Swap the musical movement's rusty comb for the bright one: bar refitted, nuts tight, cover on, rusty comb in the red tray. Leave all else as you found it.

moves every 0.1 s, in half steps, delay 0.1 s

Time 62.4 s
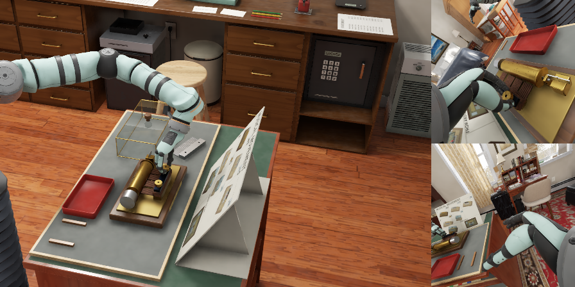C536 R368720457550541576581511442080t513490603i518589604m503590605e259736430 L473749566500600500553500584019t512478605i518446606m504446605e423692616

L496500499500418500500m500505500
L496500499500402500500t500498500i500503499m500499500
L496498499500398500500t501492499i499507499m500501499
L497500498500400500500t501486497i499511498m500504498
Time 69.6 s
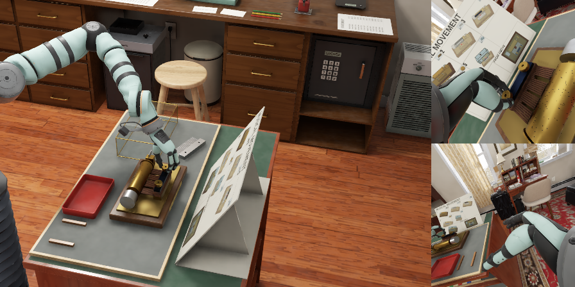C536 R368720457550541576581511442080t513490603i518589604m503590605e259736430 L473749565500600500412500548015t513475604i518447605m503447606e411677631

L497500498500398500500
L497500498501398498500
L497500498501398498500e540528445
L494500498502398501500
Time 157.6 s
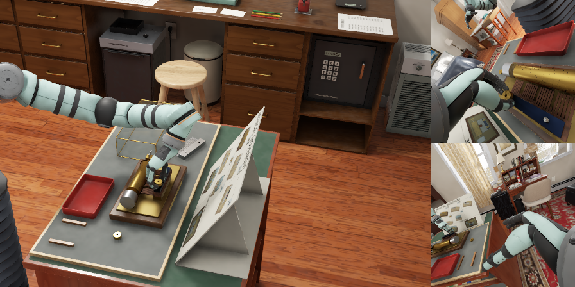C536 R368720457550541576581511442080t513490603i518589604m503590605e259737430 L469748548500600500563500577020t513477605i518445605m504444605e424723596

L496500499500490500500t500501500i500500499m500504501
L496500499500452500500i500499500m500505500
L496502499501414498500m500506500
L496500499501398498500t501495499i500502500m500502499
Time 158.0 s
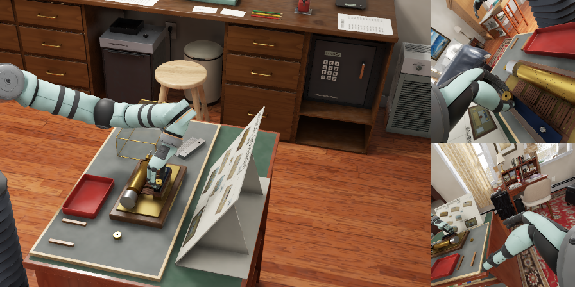C536 R368720457550541576581511442080t513490603i518589604m503590605e259737430 L468748548499600501542500591020t512479605i518446605m504448606e422725598

L497500501500394500500t501489497i500506498m500503498
L497500501500392500500t501483496i500510497m500505497e454538546
L498500499501392498500t502483495i499510497m500508496
L497500498499392497500i499510497m500509496e468524522
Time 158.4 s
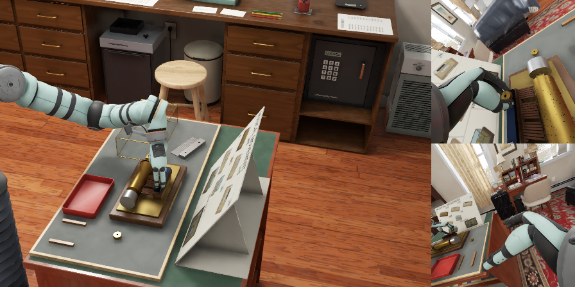C536 R368720457550541576581511442080t513490603i518589604m503590605e259737430 L468748548499600501463499593016t512476604i518447605m504447606e413734609

L497498498499394497500
L497500498500394500500e494514491
L497500498500392500500t500486496
L495500497501392498500e506518448
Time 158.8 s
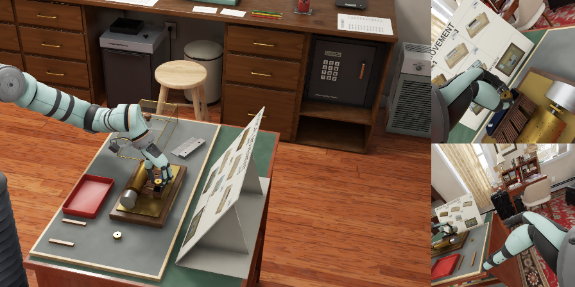C536 R368720457550541576581511442080t513490603i518589604m503590605e259737430 L469748548499600500407499536015t514475604i518447605m503448606e410738609

L495498497503396499500
L495498497503408499500e490538404
L497496498501420498500e470550376
L498498499501424498500t499485495e452542350
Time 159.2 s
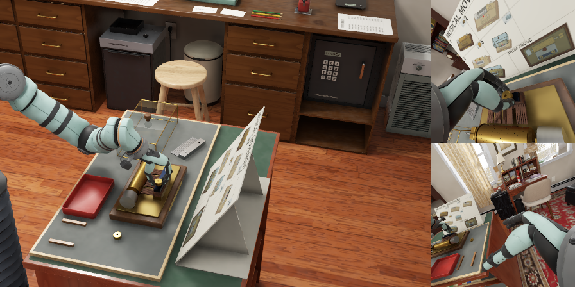C536 R368720457550541576581511442080t513490603i518589604m503590605e259737430 L469748548500600499407500464015t514476605i517448605m503449605e410744590

L497502498503414499500
L494502498504400501500
L493502500506394502500
L492502497506400502500e504430401
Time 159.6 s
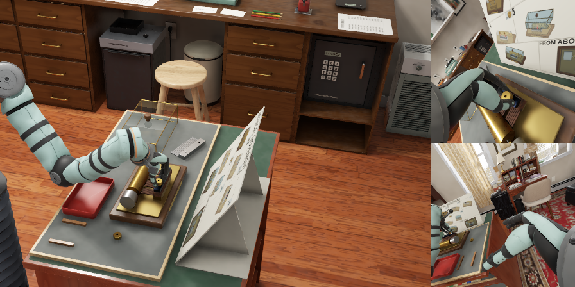C536 R368720457550541576581511442080t513490603i518589604m503590605e259737430 L470748548500600497443498418015t513477604i517449605m503449605e400747553

L493502496506440502500e510450449
L493500496504482501500
L495498497
hold
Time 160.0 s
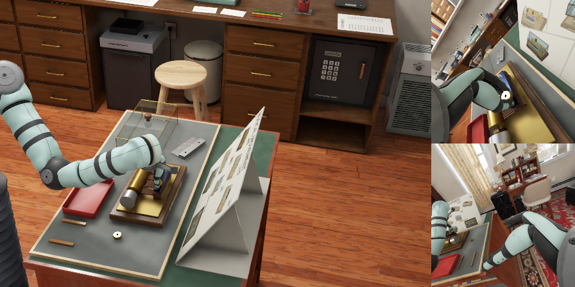C536 R368720457550541576581511442080t513490603i518589604m503590605e259737430 L469748548500600500487500401015t513477604i517448605m503449605e399736537

Lt499485495i500508497m501506497
L495496497500500500500t498486496i500507498m501506498
L497494498t498487497m501505498
L496490499t499488497i499507498m500506498
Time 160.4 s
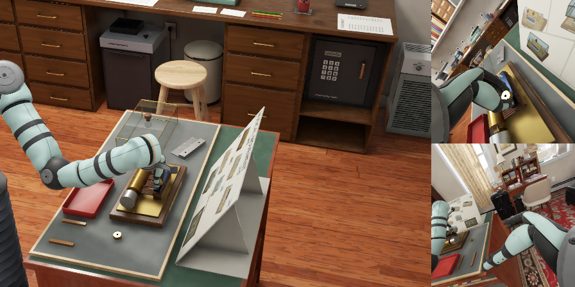C536 R368720457550541576581511442080t513490603i518589604m503590605e259737430 L469748548500600500488500401016t512476604i518448605m504448606e399736537

L496486499t499492498i499504499m500505498
L497482498t500492498e514490504
L497480498i500503499e515488503
L497486498
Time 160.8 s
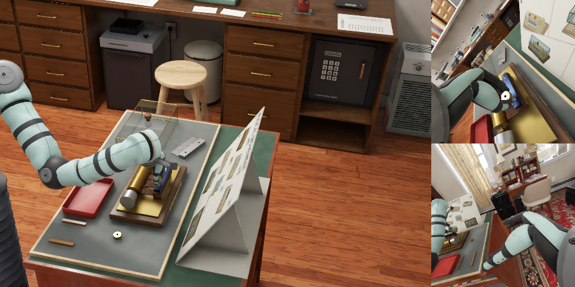C536 R368720457550541576581511442080t513490603i518589604m503590605e259737430 L469744548500600500487500401016t511477604i518448605m504448606e399734535

hold
hold
hold
L502494482500514500500
L506490463500530500500
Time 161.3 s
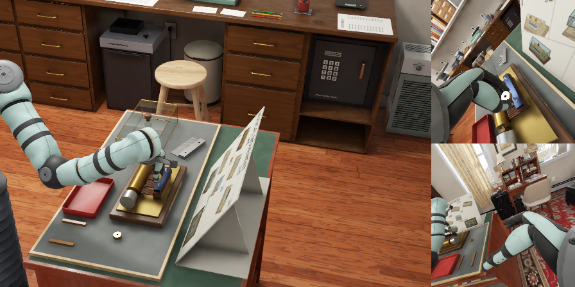C536 R368720457550541576581511442080t513490603i518589604m503590605e259737430 L469743548500600500487500401016t511477604i518448605m504448606e399733535

L509494443500550500500t501492498e512514522
L512502431500566500500
L508508431500572500500t502490497i499505498
L503510435498574499500t501489497m500506497
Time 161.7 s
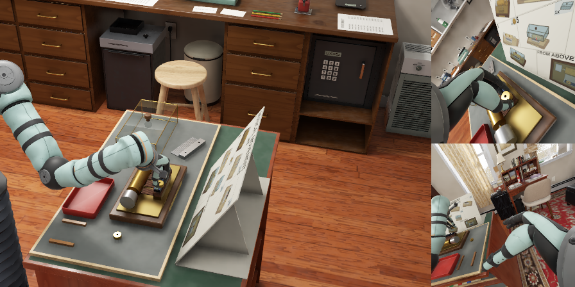C536 R368720457550541576581511442080t513490603i518589604m503590605e259737430 L472742537499600501453501412016t512477604i518448605m504448606e399735536

L497512440498576499500e519536566
L490514443497578501500e521534572
L485518447497578501500
L480518451497576501500
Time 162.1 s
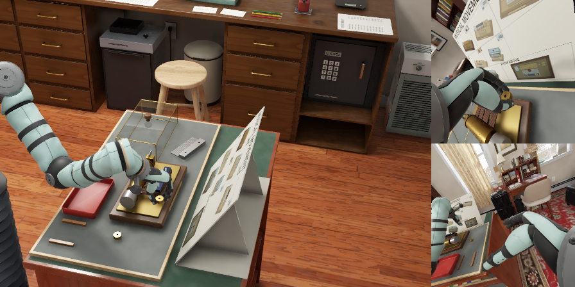C536 R368720457550541576581511442080t513490603i518589604m503590605e259737430 L472745523500600501413501451016t512477604i517448605m503448605e400742546

L471518457499576502500
L466518461499578502500e513524571
L460518466497578501500e514522577
L457516471497578501500e511518573
